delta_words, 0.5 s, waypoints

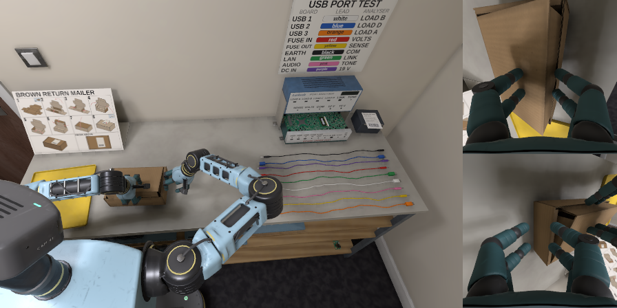R -217 905 508, -55 84 -2, -83 -55 -10, 30, tips 18 -23 131, 19 23 132, -19 22 131, -19 -23 131. L -363 898 476, -2 93 37, 5 37 -93, 45, tips 19 29 131, 19 -32 131, -19 -32 131, -19 29 131. Base. Camera 1849, 2 80 60, 100 -3 0

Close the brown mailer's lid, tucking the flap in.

R right 31 up 43 away 34 tipaway 34 ccw 30 tipright 30 open 1t500500500i500500499m500501500r500500500 L right 1 down 24 near 12 tipnear 10 tipright 1 close 2t500501500i500503500m500502500r500501500 B500500500
